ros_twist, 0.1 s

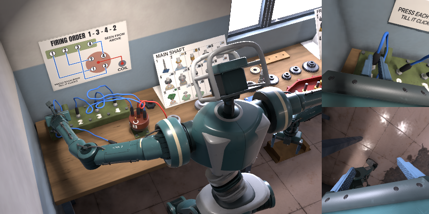R 137 -431 695, 0 0 -100, -70 -71 0, 110. L 641 585 880, 86 3 -50, 2 -100 -2, 16. Base. Camera -785 543 2211, 67 -24 -70, -37 -93 -3

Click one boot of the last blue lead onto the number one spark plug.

right_twist: {linear: {x: 0.000, y: 0.000, z: 0.000}, angular: {x: 0.00, y: 0.00, z: 0.00}}
right_gripper: {position: 0.110}
left_twist: {linear: {x: 0.018, y: -0.005, z: -0.043}, angular: {x: -0.03, y: -0.03, z: -0.01}}
left_gripper: {position: 0.000}
cmd_vel: {linear: {x: 0.000, y: 0.000}, angular: {z: 0.00}}
